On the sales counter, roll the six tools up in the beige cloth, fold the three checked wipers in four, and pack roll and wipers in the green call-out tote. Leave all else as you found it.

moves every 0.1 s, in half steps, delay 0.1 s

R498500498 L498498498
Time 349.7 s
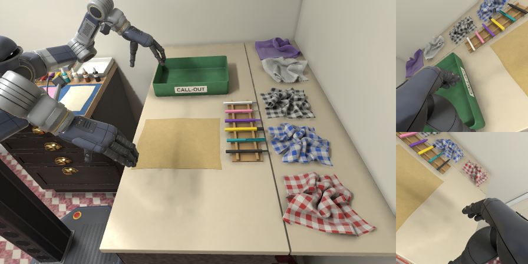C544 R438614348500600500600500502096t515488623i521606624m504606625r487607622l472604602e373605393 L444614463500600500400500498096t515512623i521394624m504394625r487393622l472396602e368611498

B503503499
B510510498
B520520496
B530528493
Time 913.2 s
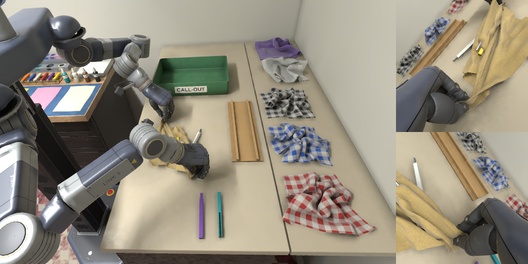C544 R487653365500600500587500549000t515540625i522551626m505547626r487547622l472549610e409614297 L457655431506600497408507538000t514456623i522448626m502451627r488453621l472451609e424622520

Lt502517501i499490499m501485499r498479502l500484500
Lt501521502i499484500m501487499r500486500l501485499
Lt501521502i499485499m501487500r501492499
Lt500508501i500492500m501494500r501497499l501495500
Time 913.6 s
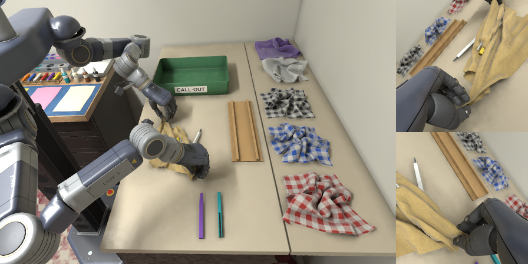C544 R487653365500600500587500549000t515540625i522551626m505547626r487547622l472549610e409614297 L457655431506600497408507538013t515467624i521440625m503438625r486435623l472435610e424622520

Lt500501500i500499499
Li500502500r500499500
hold
hold
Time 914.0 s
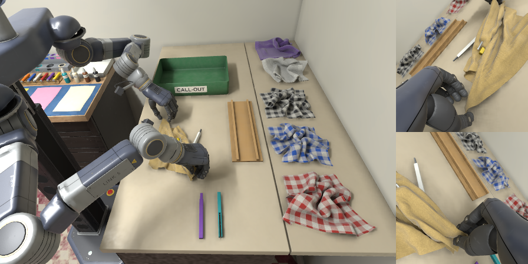C544 R487653365500600500587500549000t515540625i522551626m505547626r487547622l472549610e409614297 L457655431506600497408507538027t515474624i521432625m504432625r487432622l472430610e424622520

hold
hold
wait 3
L498498504t500498500i500502500m500502500r500504500l500504500
L496496506t500491498i500505499m500502499
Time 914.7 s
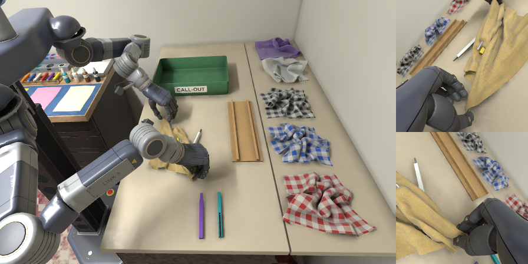C544 R487653365500600500587500549000t515540625i522551626m505547626r487547622l472549610e409614297 L457655431506600497408507538026t515474624i521433625m504432625r487433622l472431610e424622520

L494492510t500497500i500503500m500503500
L493488514t501492498i500504499m500502499
L495484516t502481494i500510497m500506499
L497478514t500499500i500501500m500500501
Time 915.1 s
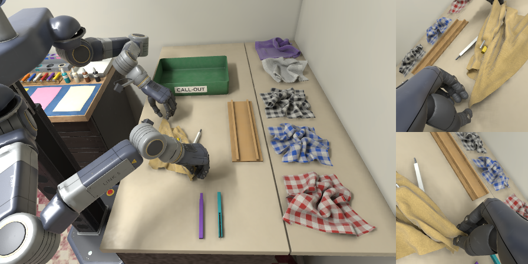C544 R487653365500600500587500549000t515540625i522551626m505547626r487547622l472549610e409614297 L456653433506600497408507538016t516467623i521437625m504435625r487436622l472434610e423621522

L498472512t501491497i500506498m500503499
L500470508t499512504i500494502m500498501
L506472500m500500501
L512476492t499510503m500499501e518480495
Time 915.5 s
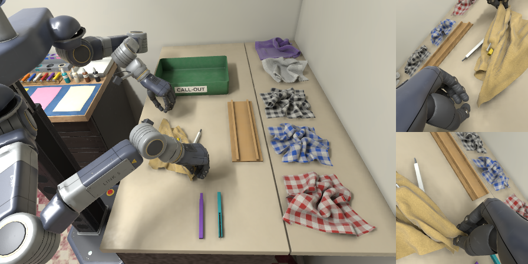C544 R487653365500600500587500549000t515540625i522551626m505547626r487547622l472549610e409614297 L457647435506600497408507538009t516463622i521440624m504437625r487436622l472434610e422618524

L523480487
L529486481500500502500
L535494473502502504500
L539496469
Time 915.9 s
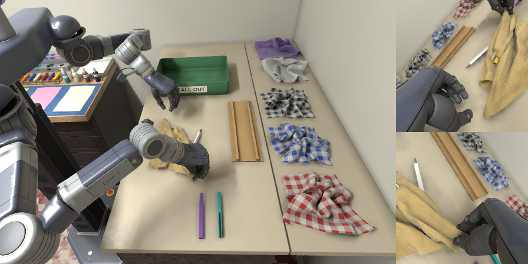C544 R487653365500600500587500549000t515540625i522551626m505547626r487547622l472549610e409614297 L462644432505600498408506539018t515470624i521437625m504437625r487436622l472434610e427614521

L539498469
L539498469500502502500
L541498470502502502500e531486465
L541498470502500502500e529486469
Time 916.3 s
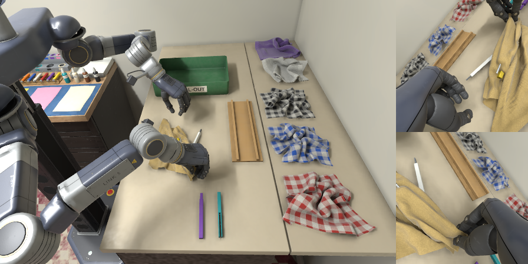C544 R487653365500600500587500549000t515540625i522551626m505547626r487547622l472549610e409614297 L472644425503600498408503540018t515470624i521437625m504437625r487436622l472434610e434613513

L539498469e525490469
L539496469500502502500
L535498473
L529498479
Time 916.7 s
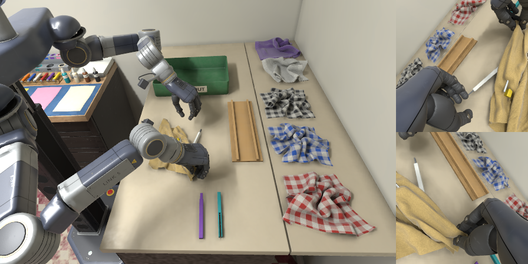C544 R487653365500600500587500549000t515540625i522551626m505547626r487547622l472549610e409614297 L481643418501600500409501541018t515470624i521437625m504437625r487436622l472434610e440610506

L519498485500500500500
L510498490
hold
L500498502
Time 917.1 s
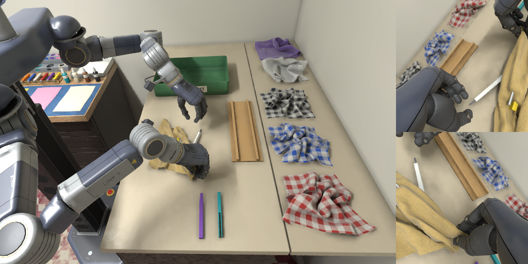C544 R487653365500600500587500549000t515540625i522551626m505547626r487547622l472549610e409614297 L485643415500600500409500541018t515470624i521437625m504437625r487436622l472434610e443610501

L498500502500500500500
L498500502
hold
hold
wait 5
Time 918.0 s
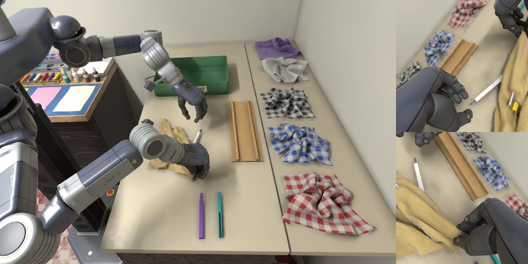C544 R487653365500600500587500549000t515540625i522551626m505547626r487547622l472549610e409614297 L485643415500600500409500541018t515470624i521437625m504437625r487436622l472434610e443610501

hold
hold
hold
hold
hold
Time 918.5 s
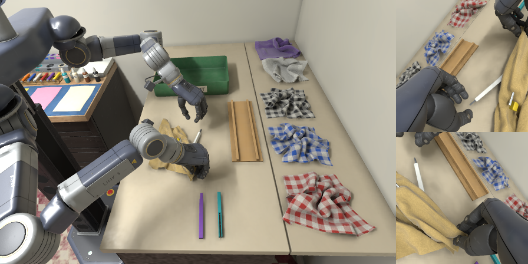C544 R487653365500600500587500549000t515540625i522551626m505547626r487547622l472549610e409614297 L485643415500600500409500541018t515470624i521437625m504437625r487436622l472434610e443610501

hold
hold
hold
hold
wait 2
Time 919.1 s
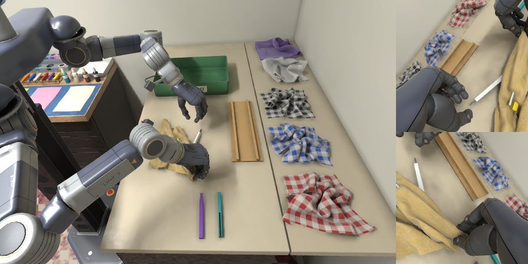C544 R487653365500600500587500549000t515540625i522551626m505547626r487547622l472549610e409614297 L485643415500600500409500541018t515470624i521437625m504437625r487436622l472434610e443610501

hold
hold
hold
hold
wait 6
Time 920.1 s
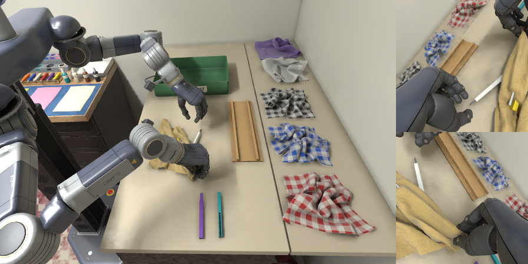C544 R487653365500600500587500549000t515540625i522551626m505547626r487547622l472549610e409614297 L485643415500600500409500541018t515470624i521437625m504437625r487436622l472434610e443610501

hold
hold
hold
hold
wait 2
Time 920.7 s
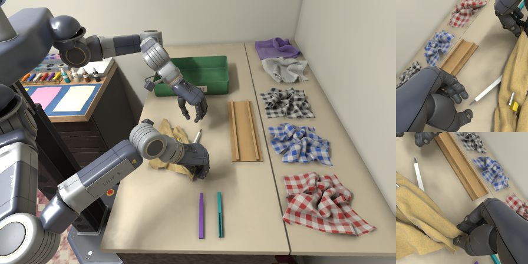C544 R487653365500600500587500549000t515540625i522551626m505547626r487547622l472549610e409614297 L485643415500600500409500541018t515470624i521437625m504437625r487436622l472434610e443610501

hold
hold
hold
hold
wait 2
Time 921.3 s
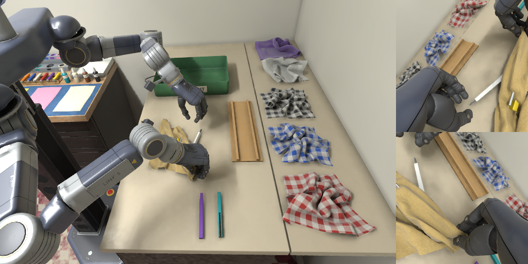C544 R487653365500600500587500549000t515540625i522551626m505547626r487547622l472549610e409614297 L485643415500600500409500541018t515470624i521437625m504437625r487436622l472434610e443610501

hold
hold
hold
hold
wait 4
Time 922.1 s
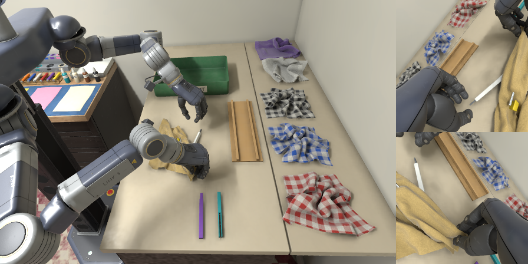C544 R487653365500600500587500549000t515540625i522551626m505547626r487547622l472549610e409614297 L485643415500600500409500541018t515470624i521437625m504437625r487436622l472434610e443610501

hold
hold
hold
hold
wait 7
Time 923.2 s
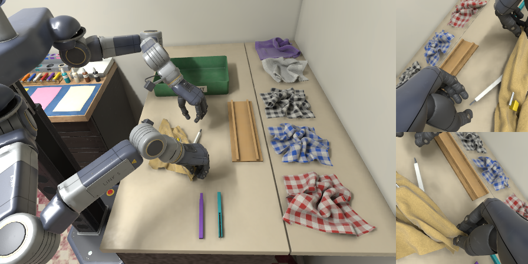C544 R487653365500600500587500549000t515540625i522551626m505547626r487547622l472549610e409614297 L485643415500600500409500541018t515470624i521437625m504437625r487436622l472434610e443610501

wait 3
Li500499500
Lt500508502i500490503m500506495r500503498
Lt500522503i498475503m501518480r501516487l503509496
Lt500534501i496467500m502519464r502523470l506522482
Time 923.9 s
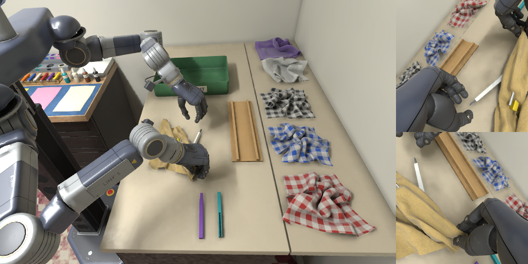C544 R487653365500600500587500549000t515540625i522551626m505547626r487547622l472549610e409614297 L485643415500600500409500541023t515473625i521431627m504440622r487438621l472434610e443610501

Lt500535497i495468496m502513461r502520458l507527464
Lm501503473r502509461l504517460
Lm501501487r501501478l501505469
Lm500501494r500500491l500500487
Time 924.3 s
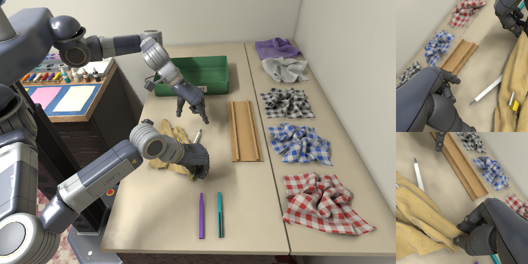C544 R487653365500600500587500549000t515540625i522551626m505547626r487547622l472549610e409614297 L485643415500600500409500541069t515510624i516396624m506457580r490461574l479462570e443610501

Lm500500495
Lr500499495l500500497
Lm500499498r500500498l500500498
Lt500495501i499511501r500499497l500499497
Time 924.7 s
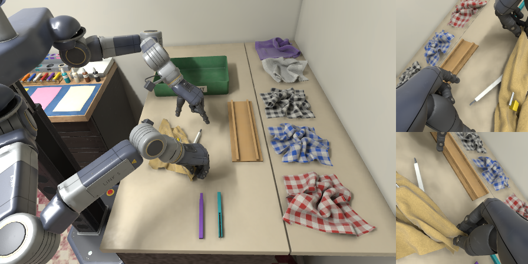C544 R487653365500600500587500549000t515540625i522551626m505547626r487547622l472549610e409614297 L485643415500600500409500541072t515512623i516394624m506457575r490460568l479462561e443610501

L498500500t500489502i499517499
L500500498t500488501i500516497
L500502496500498500500t500488499i500514487
L500504494500496500500t500490494i501512484
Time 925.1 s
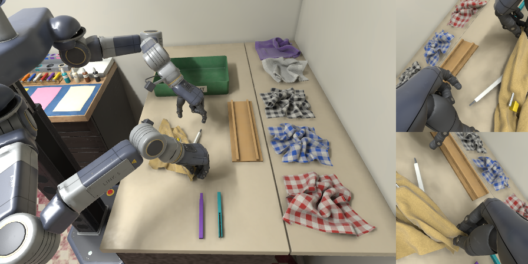C544 R487653365500600500587500549000t515540625i522551626m505547626r487547622l472549610e409614297 L486643414500600500409500541052t515501625i515412622m506457574r490460566l479461560e443610501

L500504492500496500500t500489487i501510487
L500504492500496500500t501489484i502510494
L500506492500496500500t501489487i501510499
L500506492500496498500t501488493i500505500
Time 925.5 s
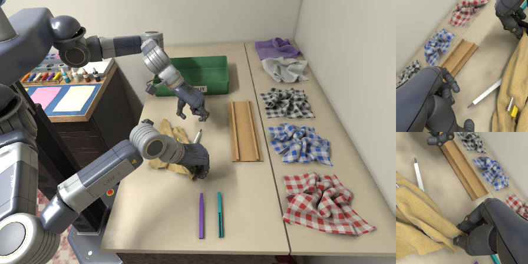C544 R487653365500600500587500549000t515540625i522551626m505546626r487547622l472549610e409614297 L486645412500600500407500538030t516487611i517427608m506457574r490460566l479461560e444610499

L502506492500496498500t501489497i501505500
L502504490500496500500i500501500
L500504492500496500500t500497499i501507498m500500499r500500498l500500499
L500504492500496500500t500502500i500502500m500499500r500500499l501500500
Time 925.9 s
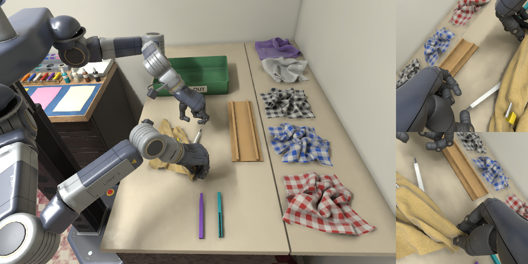C544 R487653365500600500587500549000t515540625i522551626m505546626r487547622l472549610e409614297 L487646410500600500406500535015t517475606i517432608m506457574r490460566l479461560e445610496

L500506492500494500500t500499500m500500501
L502506492t501497500m500500501r500500501l500500501
L502506492500496500500t500496500e504496492
L500504492500496500500t500494498i501507497m500500498r500500499l500500499
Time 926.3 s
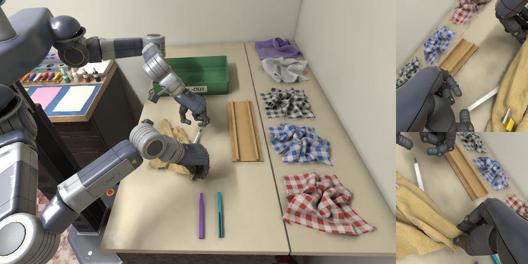C544 R487653365500600500587500549000t515540625i522551626m505546626r487547622l472549610e409614297 L488648408500600500405500531012t518473606i517434608m506457575r490460566l479461560e447610493

L500502492500496500500t500501500i500500501m500500499r500500499l501500500
L500504494500496500500t500500501i500499500r500499500
Lm500500501r500500501
L498500500
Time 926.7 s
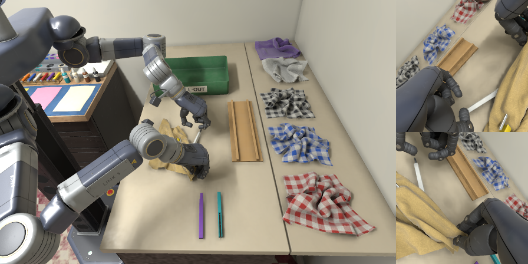C544 R487653365500600500587500549000t515540625i522551626m505546626r487547622l472549610e409614297 L488649406500600500404500529011t517472606i518435608m506457573r490460566l479461560e447610491

hold
hold
hold
hold
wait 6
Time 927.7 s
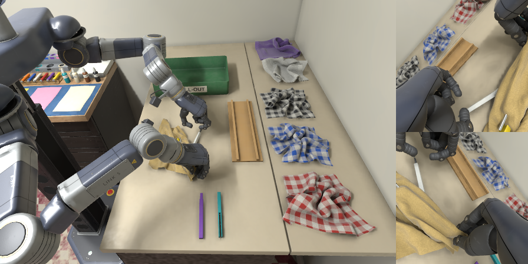C544 R487653365500600500587500549000t515540625i522551626m505546626r487547622l472549610e409614297 L488649406500600500404500529011t517471607i518434607m506457574r490460566l479461560e448610491

hold
hold
hold
hold
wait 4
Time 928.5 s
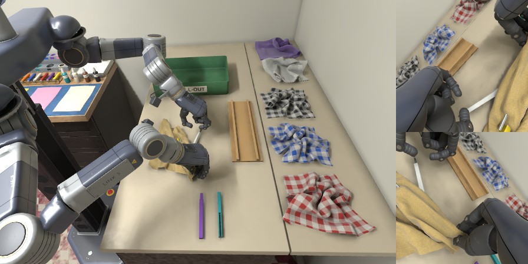C544 R487653365500600500587500549000t515540625i522551626m505546626r487547622l472549610e409614297 L488649406500600500404500529011t517471607i518434607m506457574r490460566l479461560e448610491

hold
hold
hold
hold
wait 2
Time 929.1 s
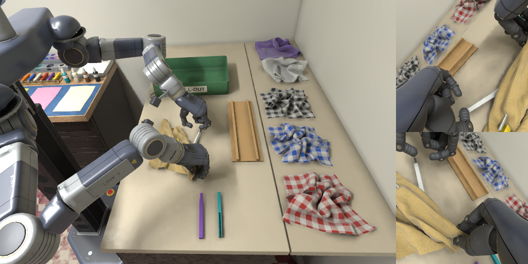C544 R487653365500600500587500549000t515540625i522551626m505546626r487547622l472549610e409614297 L488649406500600500404500529011t517471607i518434607m506457574r490460566l479461560e448610491

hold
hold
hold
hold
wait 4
